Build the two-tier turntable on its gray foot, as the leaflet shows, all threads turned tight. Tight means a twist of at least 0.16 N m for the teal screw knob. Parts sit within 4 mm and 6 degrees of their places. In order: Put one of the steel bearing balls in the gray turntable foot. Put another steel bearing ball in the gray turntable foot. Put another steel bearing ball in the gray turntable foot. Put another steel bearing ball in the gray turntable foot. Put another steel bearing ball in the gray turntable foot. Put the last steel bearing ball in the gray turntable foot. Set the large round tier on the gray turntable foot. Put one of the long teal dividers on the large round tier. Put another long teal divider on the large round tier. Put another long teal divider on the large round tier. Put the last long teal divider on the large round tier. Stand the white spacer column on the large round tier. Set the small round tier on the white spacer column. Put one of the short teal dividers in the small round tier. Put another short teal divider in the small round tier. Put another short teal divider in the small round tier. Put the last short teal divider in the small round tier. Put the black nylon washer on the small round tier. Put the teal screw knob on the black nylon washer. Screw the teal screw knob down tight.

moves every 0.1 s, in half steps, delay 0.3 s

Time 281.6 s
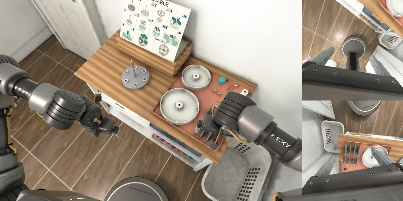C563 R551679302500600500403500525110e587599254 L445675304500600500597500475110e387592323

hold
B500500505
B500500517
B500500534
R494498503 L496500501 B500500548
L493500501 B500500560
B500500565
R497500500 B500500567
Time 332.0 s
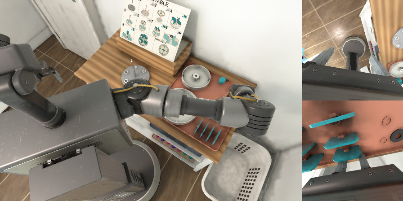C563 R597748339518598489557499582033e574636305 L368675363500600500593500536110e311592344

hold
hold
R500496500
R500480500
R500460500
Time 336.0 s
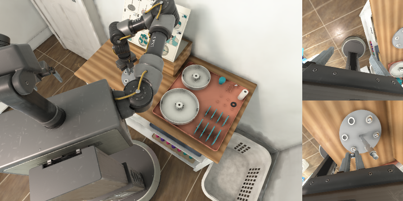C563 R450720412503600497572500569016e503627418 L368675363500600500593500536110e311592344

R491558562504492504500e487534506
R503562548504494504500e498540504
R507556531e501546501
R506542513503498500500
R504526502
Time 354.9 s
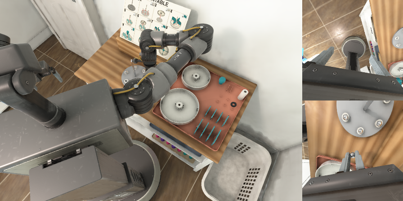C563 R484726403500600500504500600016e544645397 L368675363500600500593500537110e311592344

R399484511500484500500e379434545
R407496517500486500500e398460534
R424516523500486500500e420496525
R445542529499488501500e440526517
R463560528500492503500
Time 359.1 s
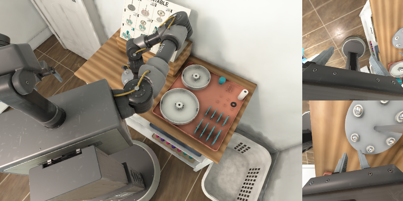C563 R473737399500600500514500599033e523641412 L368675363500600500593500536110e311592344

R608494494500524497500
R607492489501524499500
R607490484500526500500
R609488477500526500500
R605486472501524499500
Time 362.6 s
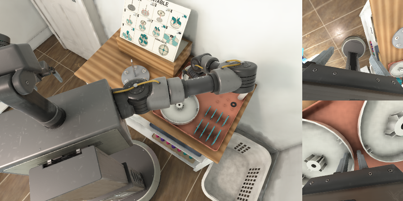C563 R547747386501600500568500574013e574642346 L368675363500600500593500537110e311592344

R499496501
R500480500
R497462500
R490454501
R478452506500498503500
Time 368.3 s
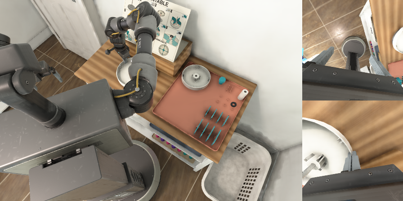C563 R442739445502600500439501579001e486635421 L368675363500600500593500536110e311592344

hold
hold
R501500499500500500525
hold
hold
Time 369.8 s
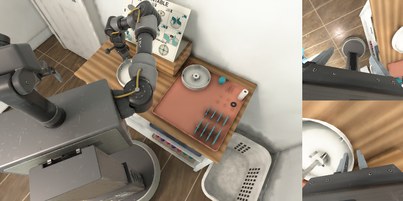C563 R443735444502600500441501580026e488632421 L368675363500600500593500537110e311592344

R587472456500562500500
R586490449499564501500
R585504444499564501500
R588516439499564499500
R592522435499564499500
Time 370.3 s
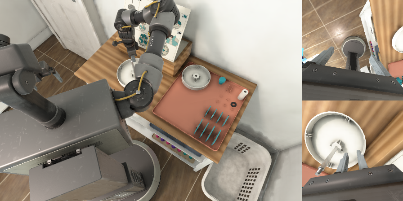C563 R461722436502600500481500598026e510624416 L368675363500600500593500536110e311592344

R595526432500562500500
R600528428500562500500e597528431
R604526427500562500500e602528415
R607522427500562500500e601534400
R605518426500560500500
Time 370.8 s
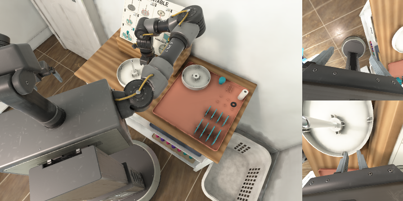C563 R489727418501600500546500589026e542632399 L368675363500600500593500537110e311592344

R604514424500556500500
R603510420500556500500
R602506415499556499500e564532350 Le500500500
R596500410499556499500e548498354
R592494402499558499500e534466353 Le500500500
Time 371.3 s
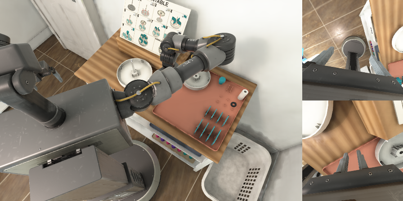C563 R515731400500600500584500554026e564641373 L368675363500600500593500537110e311592344

R580490395500558500500e518442356 Le500500500
R567486387500556497500e505426363
R553482384500554497500e491440362
R542480377500554500500e476456349
R530484378500550500500e464468348
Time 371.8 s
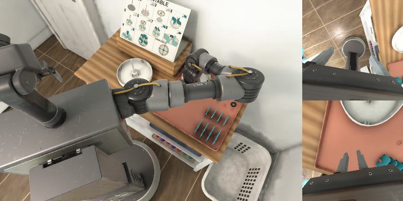C563 R542731371499600499600501497026e576634325 L368675363500600500593500536110e311592344

R521488383500546500500e454474363
R513500407500536500500e459470405
R507514434500526500500e471470448
R503522462500516500500e487482482
R502524485e499498501
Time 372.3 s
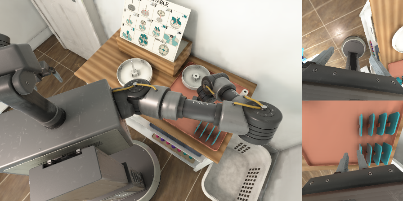C563 R551727342500600500589500455026e569626293 L368675363500600500593500536110e311592344

R503518497e505502514
R500512500e506496516
Re504494513
hold
R500500500
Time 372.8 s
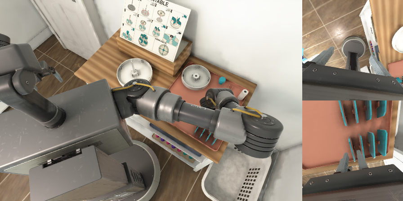C563 R553732332500600500583500444026e566622287 L368675363500600500593500537110e311592344

hold
hold
R497514500e506500516
R493526498499502499500e513504529
R496530498e512514519
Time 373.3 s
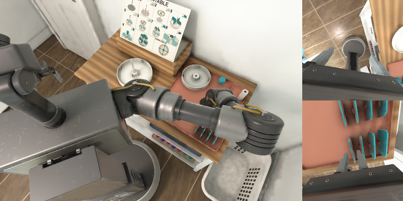C563 R553732332500600500583500444026e566622288 L368675363500600500593500536110e311592344

R500526500e508520509
R500520500
R499512499
hold
hold
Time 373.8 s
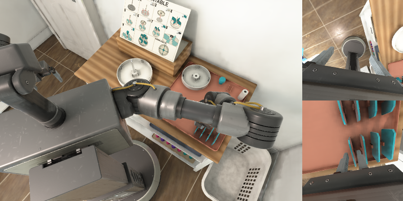C563 R552739332501600500582499443026e569625293 L368675363500600500593500537110e311592344

hold
R500500500500500500474
hold
hold
hold
hold
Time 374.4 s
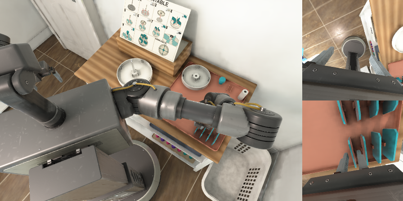C563 R552740332501600500582499443026e569626293 L368675363500600500593500536110e311592344

hold
R500490500
R500472500
R500460503
R500456508
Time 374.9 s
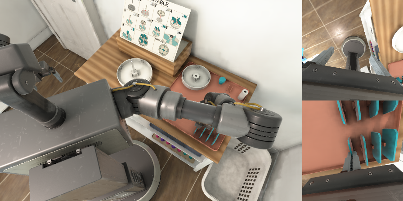C563 R552740332501600500582499443003e569626293 L368675363500600500593500536110e311592344

R496464528500498500500
R493474558501494501500
R491488582500494500500
R488498600500492500500e529516603
R481504607500492500500e526530609
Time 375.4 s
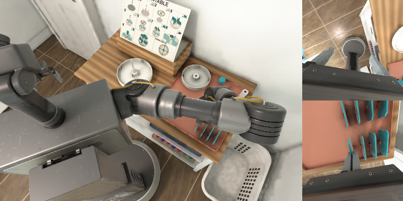C563 R551731335501600500583499444003e568617295 L368675363500600500593500536110e311592344

R472504609500492500500e520534614
R465504605500490500500e512536614
R456506603500490500500e505544612
R443506595500490500500e499550606
R432506586500492500500
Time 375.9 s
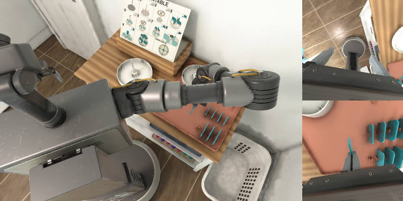C563 R546730364500600500587500450003e575623329 L368675363500600500593500536110e311592344

R423506579501492499500
R415508570501490499500
R407506561500490500500
R403504554500492500500
R401498549500492500500
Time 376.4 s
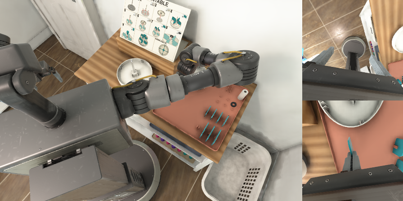C563 R531731386500600500590500457003e573635353 L368675363500600500593500537110e311592344

R403492545500492500500e433538602
R407482547500494500500e428506599
R415466553500494500500e428474590
R426450562e434452576
R444440570500500500500e442444558 Le501502499
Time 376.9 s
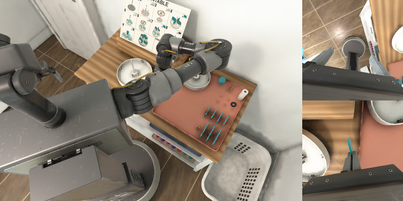C563 R504732400500600499594500465003e558649382 L368675363500600500593500537110e311592344

R450440576500504500500e443440550
R445454580500508500500e434438549
R437474579503510500500e423440549
R427496572503510500500e411452548
R428514558501510501500e415468543
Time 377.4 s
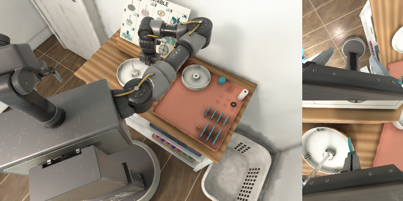C563 R486719418500600499594500466003e541637401 L368675363500600500593500537110e311592344

R444528540501508501500
R466532523
R485530508500502500500
R496520501
R500512500
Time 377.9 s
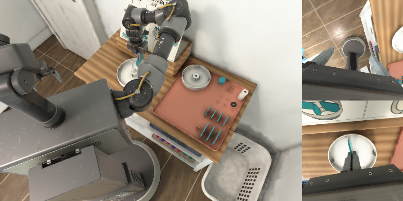C563 R468719435500600500591499458003e519627413 L368675363500600500593500537110e311592344

R499506499
hold
hold
hold
R500508497501502501500
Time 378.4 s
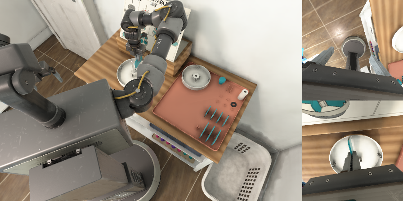C563 R466724436501600500590499457003e516630414 L368675363500600500593500536110e311592344

R500518497
R500524497
R500524500
R500522500
R500522500
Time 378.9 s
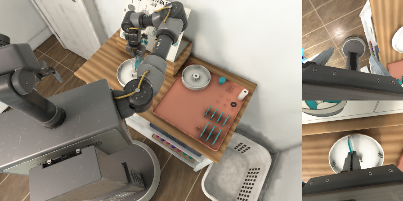C563 R466726436500600500590500456003e517631414 L368675363500600500593500536110e311592344

R500516500
R500510500
hold
hold
hold
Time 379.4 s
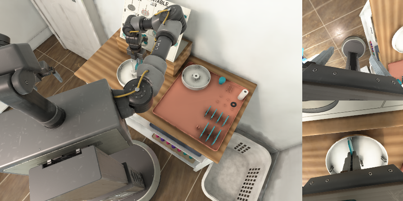C563 R466732436500600500590500456003e516635415 L368675363500600500593500537110e311592344

hold
R499500499500500500523
hold
R500500500
hold
hold
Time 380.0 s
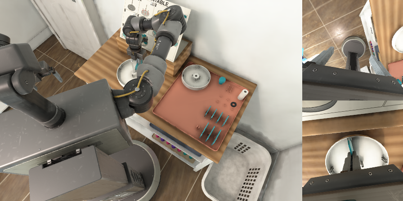C563 R466732436500600500590500456003e516635415 L368675363500600500593500537110e311592344

hold
R500490500
R500470500
R506460495
R516460488
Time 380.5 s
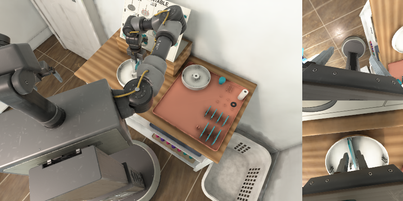C563 R466732436500600500590500456026e516635415 L368675363500600500593500536110e311592344

R538472479e536480480
R561490466499502501500e562488467
R580506454499504501500
R589514446500504500500
R590518442
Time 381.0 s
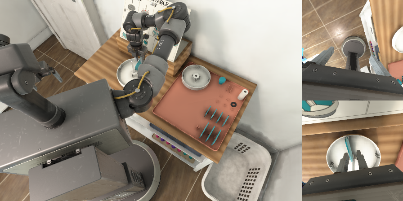C563 R470724434500600501590500456026e521630412 L368675363500600500593500536110e311592344

R592518438499504499500
R591516436499504499500
R588514436
R588512433500502500500
R588510430500504500500
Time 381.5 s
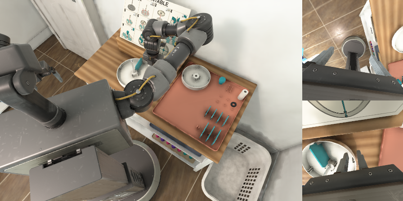C563 R496728418500600500588500453026e549636393 L368675363500600500593500536110e311592344

R583508427
R578508426499504499500
R579506423e548522383
R574502421499502499500e538502379 Le501498501
R572498416500504500500e531484377
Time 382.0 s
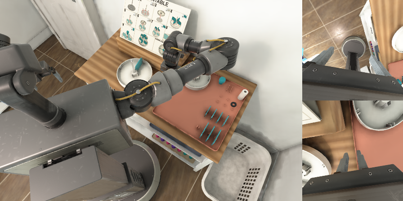C563 R517730401499600501587501451026e566642370 L368675363500600500593500536110e311592344

R569496413e523466379
R565494408e511448382 Le503498500
R557492405499502499500e502434387
R550488403499504499500e493446385
R546486402500504500500
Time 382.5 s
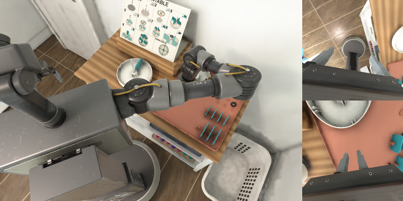C563 R538731379499600500586501448026e576641337 L368675363500600500593500537110e311592344

R540486398500504500500
R536486394e462478369
R532490395500502500500e453480375
R527496399500504500500e451458401
R522506417e462448443
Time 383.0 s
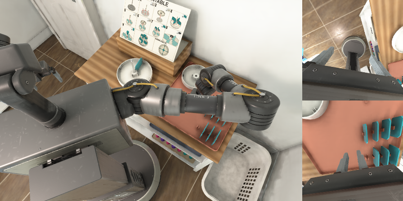C563 R552728352500600500584500446026e573628304 L368675363500600500593500536110e311592344

R515518440e476466471
R510524466e491486490
R505524487e503498506
R503518497e508498515
R500510500e506494513
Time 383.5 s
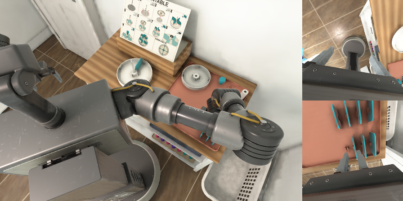C563 R559729327500600500583500444026e562619281 L368675363500600500593500537110e311592344

R497506500e505494512
R499502501
hold
hold
hold
